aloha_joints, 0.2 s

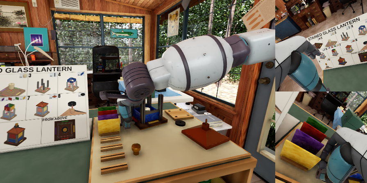R joints -28 130 59 116 55 -72 95, 786 -242 26, 10 -4 -99, 93 -36 10, 0, tips 24 45 133, 27 68 135, 9 54 89. L joints 143 45 -69 103 78 -100 55, 740 171 347, 0 0 -100, -100 0 0, 119, tips 22 14 152, 30 -130 154, 6 -130 154. Torso joints 281. Base. Camera 319 20 311, 79 -55 -26, -57 -82 0
[2.503, 0.790, -1.202, 1.805, 1.363, -1.740, 0.953, 1.00, 0.022, 0.014, 0.152, 0.030, -0.130, 0.154, 0.006, -0.130, 0.154, -0.490, 2.265, 1.026, 2.022, 0.963, -1.257, 1.661, 0.00, 0.024, 0.045, 0.133, 0.027, 0.068, 0.135, 0.009, 0.054, 0.089, 0.281, 0.000, 0.000, 0.000]

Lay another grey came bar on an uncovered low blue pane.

[2.502, 0.789, -1.203, 1.805, 1.362, -1.739, 0.954, 1.00, 0.022, 0.014, 0.152, 0.030, -0.130, 0.154, 0.006, -0.130, 0.154, -0.462, 2.260, 1.050, 2.016, 1.008, -1.276, 1.622, 0.00, 0.026, 0.057, 0.126, 0.029, 0.057, 0.129, 0.009, 0.054, 0.086, 0.281, 0.000, 0.000, 0.000]
